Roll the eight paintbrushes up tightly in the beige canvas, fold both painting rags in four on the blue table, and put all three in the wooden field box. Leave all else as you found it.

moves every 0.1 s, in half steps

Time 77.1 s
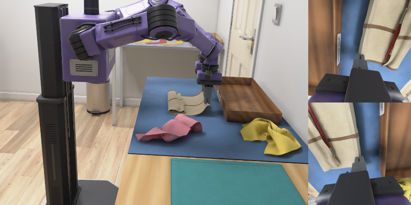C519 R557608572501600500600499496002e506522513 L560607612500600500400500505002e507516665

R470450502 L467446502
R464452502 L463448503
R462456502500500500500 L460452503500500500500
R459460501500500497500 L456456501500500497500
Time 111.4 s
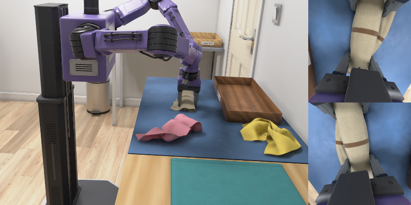C519 R540618586501599513599500489058e507536507 L543618618499599488401500511056e502510674

L500500500500500500503
hold
hold
L500500500500500500497
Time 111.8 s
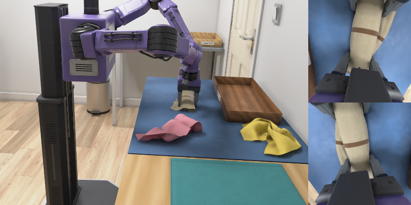C519 R540618586501599513599500489058e507536507 L543618618499599488401500511059e502510674

hold
hold
hold
hold
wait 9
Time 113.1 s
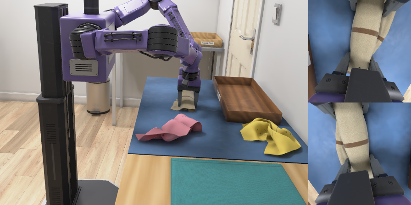C519 R540618586501599513599500489058e507536507 L543618618498599488401500511056e502510674

hold
hold
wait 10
R500500500500500500497 L498500501500500500497
R500498500
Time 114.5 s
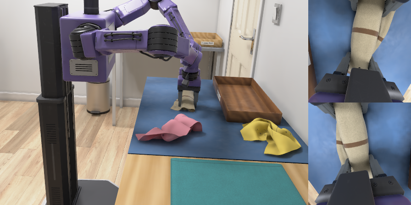C519 R540618586501599513599500489056e507536507 L543618618498599488401500511054e502510674

R500498500500500500497 L500498500500500500497
L500498500
R500500500500500500497 L500498500500500500497
hold
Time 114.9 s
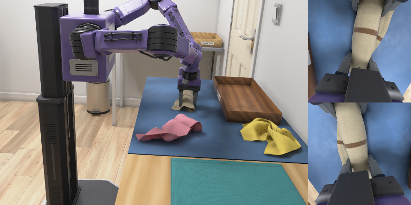C519 R540618586501599513599500489050e507536507 L543618618498599488401500511048e502510675

R500500500500500500497 L500500500500500500497
R500498500 L500498500
R500496500500500500497 L500498500500500500497
R500494500 L500496500
